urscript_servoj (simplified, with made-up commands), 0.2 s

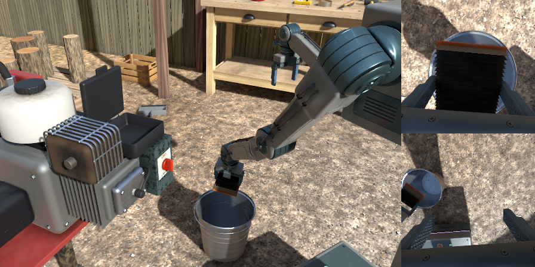R joints 47 0 67 0 -113 0, 725 -241 810, 0 0 -100, 0 -100 0, 110. L joints 35 -9 22 2 -38 -47, 666 88 427, 30 -17 -94, -74 -66 -12, 97. Torso joints 662. Camera -335 834 1381, 74 -45 -50, -52 -85 0
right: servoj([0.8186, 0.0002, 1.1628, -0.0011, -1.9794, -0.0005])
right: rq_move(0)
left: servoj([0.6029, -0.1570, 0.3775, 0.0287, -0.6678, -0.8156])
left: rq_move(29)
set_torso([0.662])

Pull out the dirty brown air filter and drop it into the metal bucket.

right: servoj([0.8180, -0.0004, 1.1595, -0.0015, -1.9757, -0.0002])
left: servoj([0.6094, -0.1574, 0.3613, 0.0287, -0.6575, -0.8147])
left: rq_move(54)
set_torso([0.635])
